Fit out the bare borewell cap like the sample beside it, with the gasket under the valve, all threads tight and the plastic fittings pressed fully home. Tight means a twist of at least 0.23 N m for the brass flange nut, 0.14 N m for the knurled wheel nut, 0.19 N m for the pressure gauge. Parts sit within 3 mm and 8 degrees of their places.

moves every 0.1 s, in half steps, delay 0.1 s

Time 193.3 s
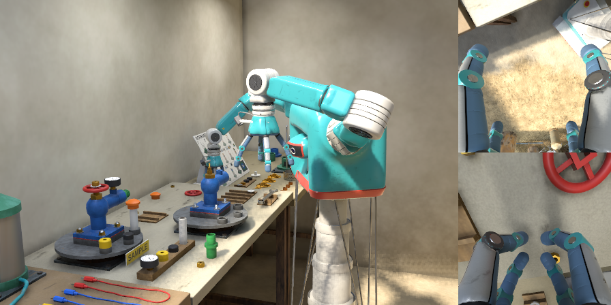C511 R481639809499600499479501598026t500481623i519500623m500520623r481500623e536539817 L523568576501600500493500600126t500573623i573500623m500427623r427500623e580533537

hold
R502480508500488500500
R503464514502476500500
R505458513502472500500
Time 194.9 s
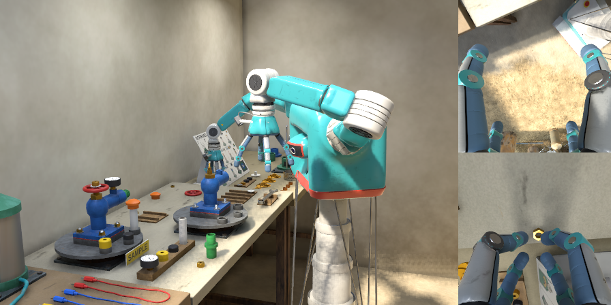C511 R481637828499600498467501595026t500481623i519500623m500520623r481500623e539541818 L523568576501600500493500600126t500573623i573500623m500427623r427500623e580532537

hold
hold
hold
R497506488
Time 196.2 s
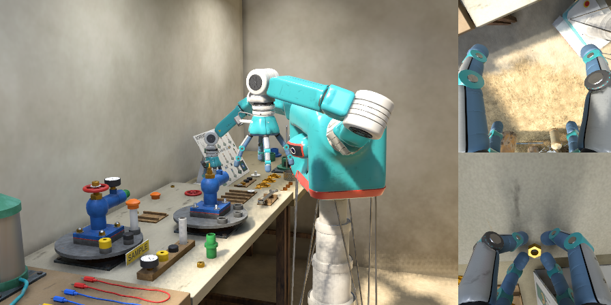C511 R478644826499600498467501595026t500481623i519500623m500520623r481500623e535545817 L523568576501600500493500600126t500573623i573500623m500427623r427500623e580532537

R500508500
R500508500
R500506500
R502504501
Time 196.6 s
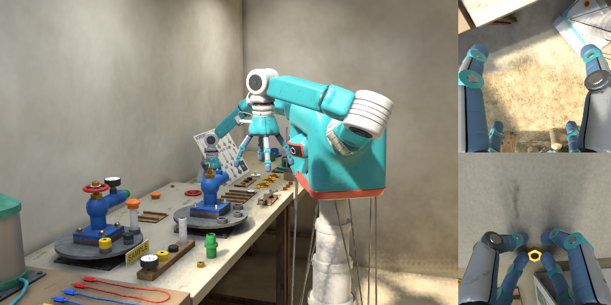C511 R478646826499600498467501595026t500481623i519500623m500520623r481500623e534547816 L523568576501600500493500600126t500573623i573500623m500427623r427500623e580532537

R502504501
hold
R500500500
Rm500499500
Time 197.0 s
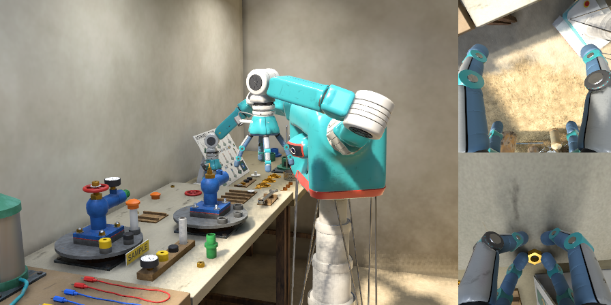C511 R479647826499600498467501595026t500481623i519500623m500520623r480500623e534547816 L523568576501600500493500600126t500573623i573500623m500427623r427500623e580532537

R500496500
R500490500
R500484500
R502480500
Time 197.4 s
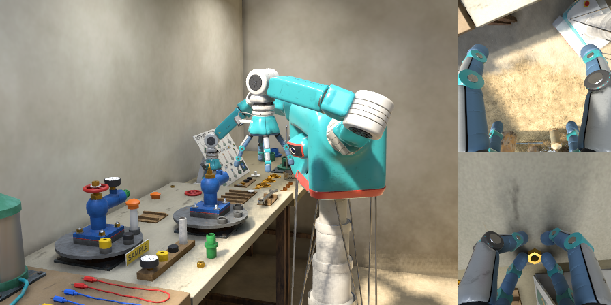C511 R478646826500600498467501595026t500481623i519500623m500520623r480500623e534547816 L523568576501600500493500600126t500573623i573500623m500427623r427500623e580532537

R502478500r502500499
R502480500m500498499
hold
hold
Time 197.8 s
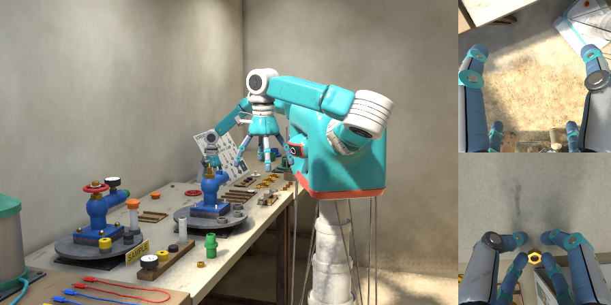C511 R479642826499600498467501595026t500481623i519500623m500520623r480500623e536545817 L523568576501600500493500600126t500573623i573500623m500427623r427500623e580532537

hold
hold
R500472500
R500448500
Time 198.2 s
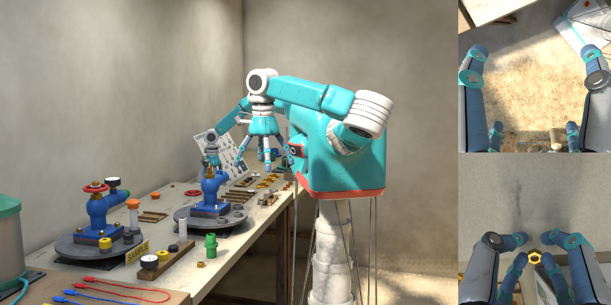C511 R479642826499600498467501595026t500481623i519500623m500520623r480500623e536544817 L523568576501600500493500600126t500573623i573500623m500427623r427500623e580532537

R502440500
R502448501m500498500e515472502
R500468500r502500500
R500488500
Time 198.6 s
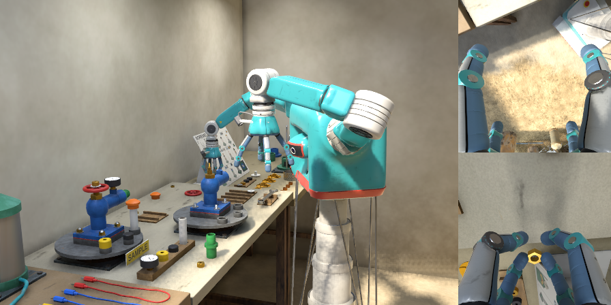C511 R479631826499600498467501595026t500481623i519500623m500520623r480500623e539539818 L523568576501600500493500600126t500573623i573500623m500427623r427500623e580532537

hold
hold
Rm500497499
B500500503
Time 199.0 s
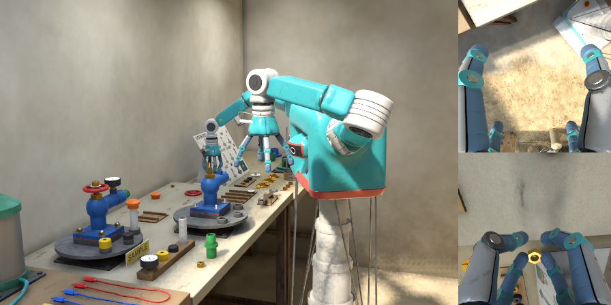C511 R479630826499600498467501595026t500481623i519500623m500520624r480500624e540538818 L523568576501600500493500600126t500573623i573500623m500427623r427500623e580532537

Rr502500499 B500500511
Rm500498498 B500500524
R501498498 L504498499 B499500536
R500496498 B499501547
